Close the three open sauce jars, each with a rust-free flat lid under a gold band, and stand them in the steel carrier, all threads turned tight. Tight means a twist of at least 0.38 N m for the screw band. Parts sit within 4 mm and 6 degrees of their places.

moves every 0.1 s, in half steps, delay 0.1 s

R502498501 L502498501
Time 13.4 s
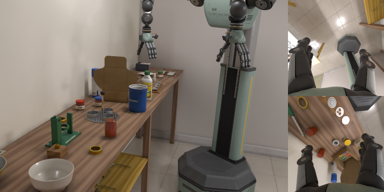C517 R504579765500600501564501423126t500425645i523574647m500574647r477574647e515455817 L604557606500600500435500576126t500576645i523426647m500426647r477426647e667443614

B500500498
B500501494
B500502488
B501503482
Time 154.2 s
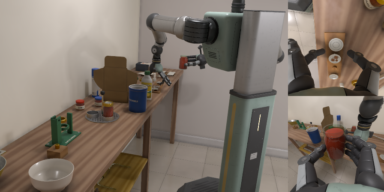C517 R567587733404521480480500598047t500466644i523531647m500531646r477531646e712568737 L523628760500600499402501521055t500538636i523401633m500465636r477398630e516521694

Lt500500499m500499500r500499499
Lt500500499
Lt500500499i500497498
hold
L499504494i500496496
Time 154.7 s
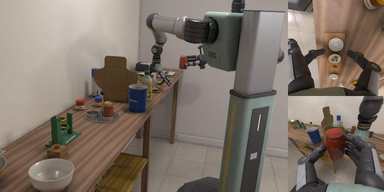C517 R567587733404521480480500598047t500466644i523531647m500531646r477531646e712568737 L523628760500600499402501521055t500537635i523400632m500464636r477398629e516521694

L501510493i500498498
L499520492
L499526492
L499526494
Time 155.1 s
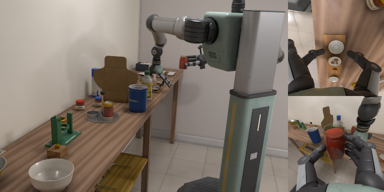C517 R567587733404521480480500598047t500466644i523531647m500531646r477531646e712568737 L523631759500600499402501521055t500537635i523398629m500464636r477398629e515523694

L501522496
Rt500531490i500480494m500482496 L500516497
L500510497
hold
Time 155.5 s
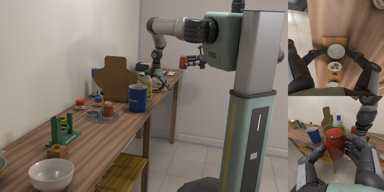C517 R567587733404521480480500598047t500466644i523531646m500531646r477531646e712568737 L523636759500600499402501521055t500537635i523398629m500464636r477398629e516526694

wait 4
Lt500497495m500503495
Lt500493494m500506494
Lt500491495m500509495
Lt500499501m500501500
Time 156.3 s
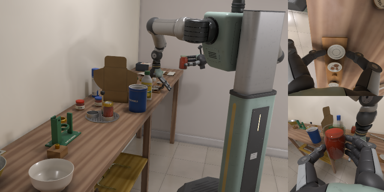C517 R567587733404521480480500598047t500466644i523531646m500531646r477530646e712568737 L523637759500600499402501521046t500533630i523398629m500469631r477398629e516527694

Lt500501501i500503503m500501499r500503503
Lt500503500i500499500m500503500r500499500
Lt500499498m500506499
Lt500497499m500505500r500499499
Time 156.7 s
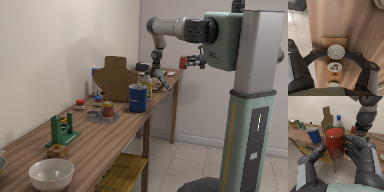C517 R567587733404521480480500598047t500466644i523531646m500531646r477530646e712568737 L523637759500600499402501521042t500532630i523398630m500472631r477398629e516527694

hold
Lt500497499i500500499m500502499
Li500501501r500501501
Li500502502r500502502
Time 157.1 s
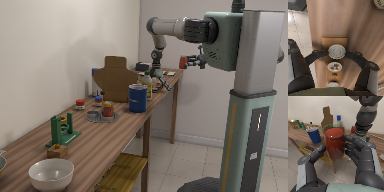C517 R567587733404521480480500598047t500466644i523531646m500531646r477530646e712568737 L523636759500600499402500521038t500531629i523400631m500475630r477399631e516527694

Li500501501r500503502
Lt500498500i500502501r500503502
hold
L498498496i500501501r500504503
L498496496i500504503r500504503
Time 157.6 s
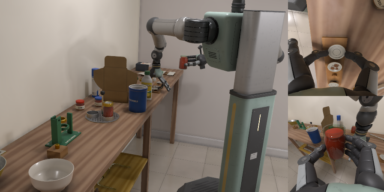C517 R567587733404521480480500598047t500466644i523531646m500531646r477530646e712568737 L523636759500600499402501521038t500530629i523403634m500474630r477403634e516527694

hold
L500496497i500502501
L500494497i500502501
L500492497
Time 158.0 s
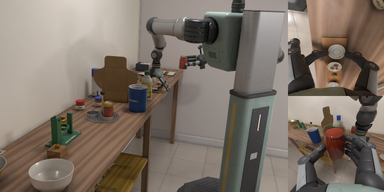C517 R567587733404521480480500598047t500466644i523531646m500531646r477530646e712568737 L523636759500600499402501521038t500530629i523406636m500474630r477406636e516527694

L500490497
L500488497
L500488497
hold
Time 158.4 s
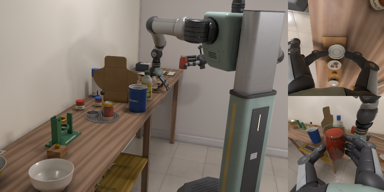C517 R567587733404521480480500598047t500466644i523531646m500531646r477530646e712568737 L523634759500600499402501521038t500530629i523407637m500474630r477406636e515525694

L500496497
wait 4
L500484497
L501464498
L501436498
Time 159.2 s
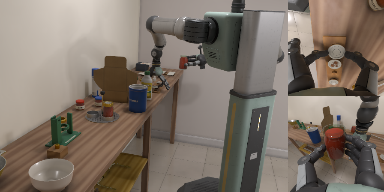C517 R567587733404521480480500598047t500466644i523531646m500531646r477530646e712568737 L523633759500600499402501521038t500530629i523407637m500474630r477406636e515524693

L501414496
L499398494e495432488
L501388496e499432489
L500384497e504434488
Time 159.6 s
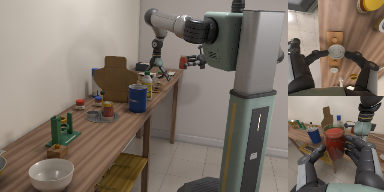C517 R567587733404521480480500598047t500466644i523531646m500531646r477530646e712568737 L523615759500600500402500521038t500530629i523407637m500474630r477406636e513512691

L498384499
L500386497
L504386495500504500500
L514394489500514500500e529428487
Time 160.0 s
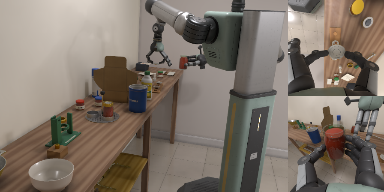C517 R567587733404521480480500598047t500466644i523531646m500531646r477530646e712568737 L523590759500600500402501521038t500530629i523407637m500474630r477406636e513498687

L531404481500528500500e532424483
L551420469500548500500
L571432460500566500500
L581444455500578500500
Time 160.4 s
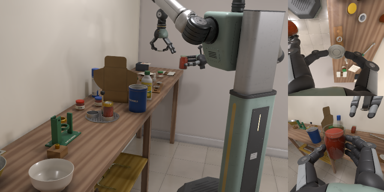C517 R567587733404521480480500598047t500466644i523531646m500531646r477530646e712568737 L530569755500600500410500543038t500530629i523407637m500474630r477406636e518482682

L588446453500584500500
L589452451498580499500
L588462453498572499500e534458481
L582480456500556500500e527470489
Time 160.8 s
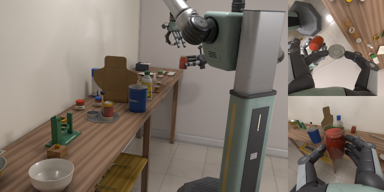C517 R567587733404521480480500598047t500466644i523531646m500531646r477530646e712568737 L549557746500600500451500587038t500530629i523407637m500474630r477406636e522470676

L575500458500538500500e517486498
L564518462498520499500
L552526471
L538522479
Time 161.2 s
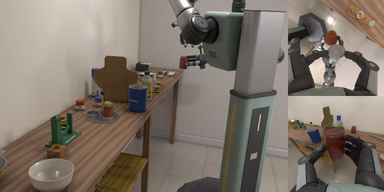C517 R567587733404521480480500598047t500466644i523531646m500531646r477530646e712568737 L566557737499600500480500598038t500530629i523407637m500474630r477406636e526466674

L524514483
L510506490
hold
hold
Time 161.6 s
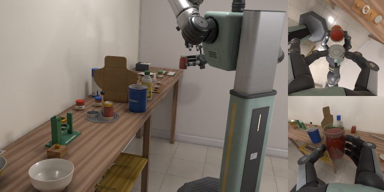C517 R567587733404521480480500598047t500466644i523531646m500531646r477530646e712568737 L572560734500600500480500598038t500530629i523407637m500474630r477406636e527468676

hold
hold
L494504495
L489514494
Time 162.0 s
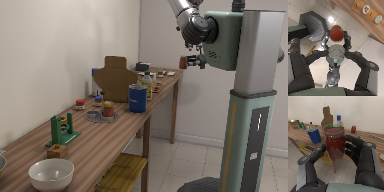C517 R567587733404521480480500598047t500466644i523531646m500531646r477530646e712568737 L572560734500600500480500598038t500530629i523407637m500474630r477406636e527468676

L481526492500500503500
L475534493
L478536492499500502500
L482532493
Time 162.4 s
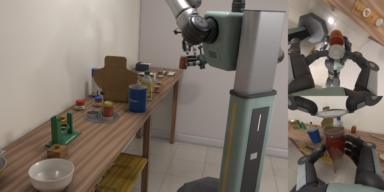C517 R567587733404521480480500598047t500466644i523531646m500531646r477530646e712568737 L568567733498600499480500598038t500530629i523407637m500474630r477406636e524470677

L489524494
L495518493
L498512496t500499500m500501500
L500506497t500501500m500499500
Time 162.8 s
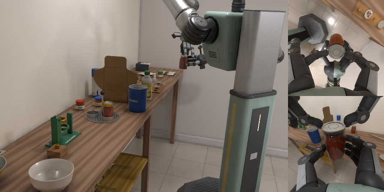C517 R567587733404521480480500598047t500466644i523531646m500531646r477530646e712568737 L566572733498600499480501598038t500530629i523407637m500474630r477406636e522473678

hold
Lt500502500m500498500
Lt500502500
Lt500504500m500496500
Lt500506505i500496497m500493504r500496497
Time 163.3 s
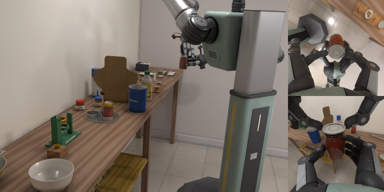C517 R567587733404521480480500598047t500466644i523531646m500531646r477530646e712568737 L566573733498600499480501598042t500532629i523407637m500472630r477406636e522474679

Lt500509509i500493495m500490508r500494495
Lt500509512i500492494m500490511r500493494
Lt500506508i500494495m500493508r500495496
Lr500496497
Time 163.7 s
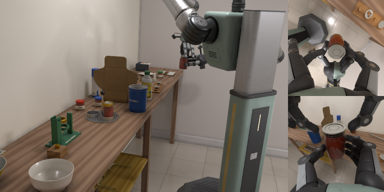C517 R567587733404521480480500598047t500466644i523531646m500531646r477530646e712568737 L566573733498600499480501598060t500540637i523401633m500462638r477402632e522474679

Li500498498
Lt500501500
Lt500499499
hold
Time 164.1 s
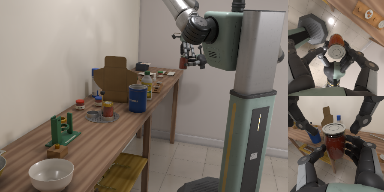C517 R567587733404521480480500598047t500466644i523531646m500531646r477530646e712568737 L566573733498600499480501598067t500544642i523398629m500459642r477397629e522474679

L500492497
L500482497
L500470497
L500464497
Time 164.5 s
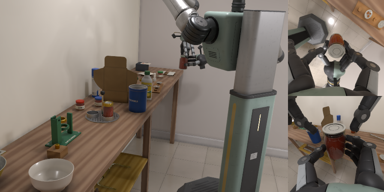C517 R567587733404521480480500598047t500466644i523531646m500531646r477530646e712568737 L566571733498600499480501598066t500543641i523398629m500459642r477397629e522473678

L500468497
L500476497
L500488497
hold
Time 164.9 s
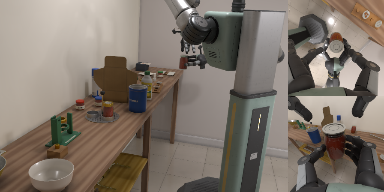C517 R567587733404521480480500598047t500466644i523531646m500531646r477530646e712568737 L566565733498600499480501598065t500542641i523398629m500459642r477397629e523470676

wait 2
Lt500502501i500501501m500498501r500501501
Lt500510504i500507506m500491504r500508506
Lt500522505i500517512m500484505r500518512
Lt500527504i500524515m500474504r500524515
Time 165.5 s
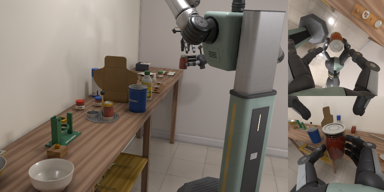C517 R567587733404521480480500598047t500466644i523531646m500531646r477530646e712568737 L566564733498600499480501598077t500548643i523402632m500453645r477402633e523470676

Lt500523501i500521512m500477501r500521512
Lt500514499m500485499
Lt500508499r500506503
Lt500503499i500503501
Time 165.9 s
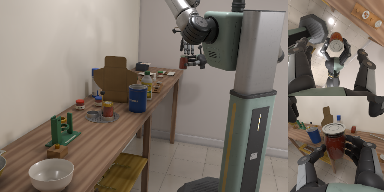C517 R567587733404521480480500598047t500466644i523531646m500531646r477530646e712568737 L566564733498600499480501598126t500573646i523424646m500427647r477425646e523470676

Lr500501500
L492498494t500497500i500504500m500503500r500504500
L482496488t500494500i500507500m500507500r500507500e495492488
L461494478502498501500t500491500i500509500m500509500r500509500e479492475
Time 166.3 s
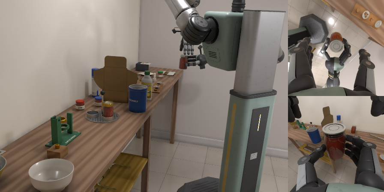C517 R567587733404521480480500598047t500466644i523531646m500531646r477530646e712568737 L565564733498600499480501598126t500574645i523427647m500427647r477427647e523470675

L438492468502494501500t500490499i500510499m500510499r500510499e461496463
L429494463500478500500t500491499i500510499m500510499r500510499
L431496464500458500500t500493499i500509499m500509499r500509499
L442502470500438500500t500494500i500504500m500504500r500504500
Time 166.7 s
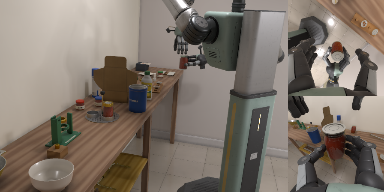C517 R567587733404521480480500598047t500466644i523531646m500531646r477530646e712568737 L554563727498600499472500596105t500563645i523440647m500440647r477440647e515469667

L453508475502418501500t500499500
L461510478502408501500t500502501i500503501m500503501r500503501e467520481
L462510480503404500500t500502499i500502500m500502500r500502500e467520481
L462510480503402500500t500497499e476508478
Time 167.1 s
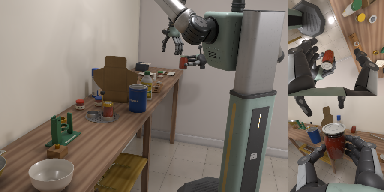C517 R567587733404521480480500598047t500466644i523531646m500531646r477530646e712568737 L542565722498600499424499565098t500560646i523445647m500445647r477444647e505473661

L464512478502402501500t500497500e482504478
L462510480502402501500t500495500i500501500m500501500r500501500e478512479
L462510480502402501500t500497500i500499500m500499500r500499500e472522480
L462512480503404500500r500499500e472524480
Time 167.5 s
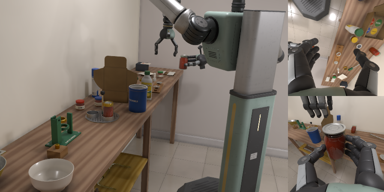C517 R567587733404521480480500598047t500466644i523531646m500531646r477530646e712568737 L533568718499600500401499487093t500557645i523446646m500446647r477446647e498476654

L462512480501404498500e482508475
L462510480500404500500e486502476
L464510481502402501500e482512478
L467510481502408501500e478520479
